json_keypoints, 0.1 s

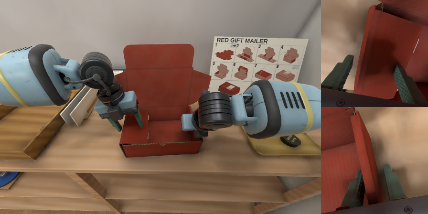R 525 -116 876, 47 3 -88, 5 -100 0, 30. L 495 110 925, 2 -21 -98, 8 -98 21, 68. Base. Head 1 41. Camera 216 1 1257, 75 1 -66, 1 -100 0
{"right": {"points": [468.2, -118.9, 982.1, 523.3, -90.7, 876.3, 525.9, -141.1, 876.2]}, "left": {"points": [493.0, 135.0, 1042.9, 498.7, 67.2, 934.6, 492.0, 153.5, 916.4]}, "base": [0.0, 0.0, 0.000], "head": [0.013, 0.722]}

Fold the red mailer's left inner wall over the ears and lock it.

{"right": {"points": [471.0, -119.5, 974.7, 526.7, -91.8, 869.0, 529.1, -142.2, 869.1]}, "left": {"points": [496.8, 111.0, 1023.7, 499.9, 60.6, 906.2, 493.4, 148.6, 901.5]}, "base": [0.0, -0.1, 0.000]}
